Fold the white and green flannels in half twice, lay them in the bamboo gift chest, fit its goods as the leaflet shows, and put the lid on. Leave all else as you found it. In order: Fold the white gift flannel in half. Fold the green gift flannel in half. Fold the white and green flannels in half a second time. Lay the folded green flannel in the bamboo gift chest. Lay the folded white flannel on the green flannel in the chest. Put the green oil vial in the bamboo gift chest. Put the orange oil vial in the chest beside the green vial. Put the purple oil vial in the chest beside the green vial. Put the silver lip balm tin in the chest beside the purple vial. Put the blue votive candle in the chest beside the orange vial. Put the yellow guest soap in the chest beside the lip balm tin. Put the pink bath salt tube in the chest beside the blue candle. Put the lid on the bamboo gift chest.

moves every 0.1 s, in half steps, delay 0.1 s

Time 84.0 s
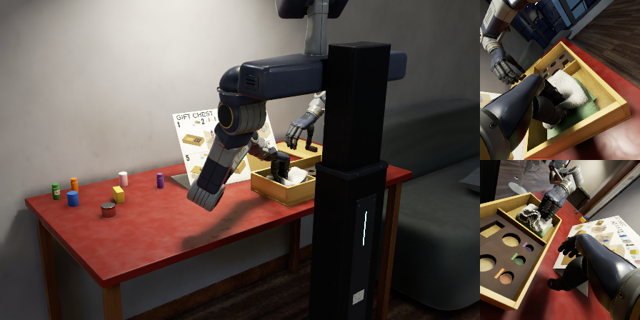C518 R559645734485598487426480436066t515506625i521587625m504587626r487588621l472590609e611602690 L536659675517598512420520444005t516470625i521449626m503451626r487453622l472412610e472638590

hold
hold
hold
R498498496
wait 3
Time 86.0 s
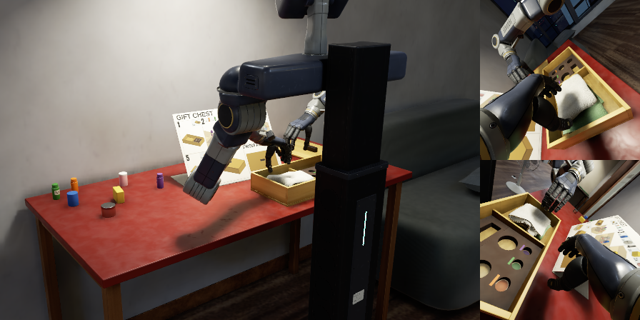C518 R555645730485598487424480438066t515506625i521587625m504587626r487588621l472590609e612604689 L530644675515598512422519440066t515494624i520412625m504412625r488412622l472410609e468634595

R433496426500520502500e520544460 L406496487498478500500
R430498424500520502500e512540463 L406502487498480502500
R431496426498520502500e504540463 L407502489498480502500
R431496426498520502500e499540466 L405502489496478502500
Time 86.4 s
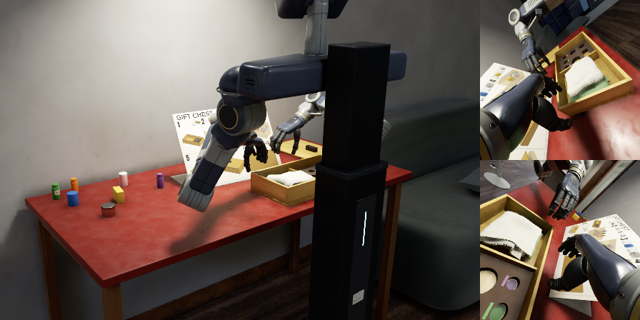C518 R540645715482598490416480450066t515506625i521587625m504587626r487588621l472590609e617613680 L509644672512598513433518428066t515494624i521413626m504412625r488412622l472410609e465636586

R428496425500520502500e495538468 L404502487496478502500
R428496425500520502500e491534471 L406502487498478502500
R430496424498522502500e488530475 L406502487498478502500
R430498424498522502500e484528479 L405502489498478502500
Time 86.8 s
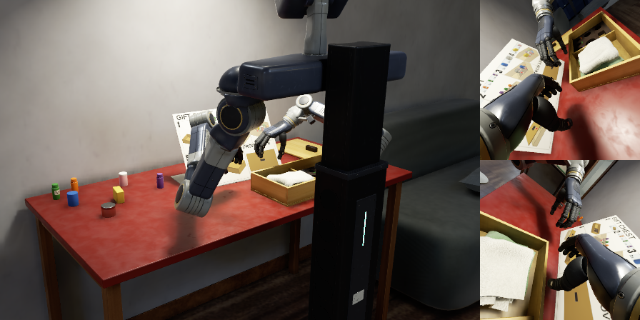C518 R522644696480598492408479466066t515506625i521587625m504587626r487588621l472590609e615623671 L485644670509599513449516416066t515494624i521413626m504412625r488412622l472410609e463638577

R431498426500520502500 L407502489498480502500
R433496430500518502500 L410502489498480502500
R439496434500518502500 L421502490498482502500
R450496445500514502500 L435500492498486502500
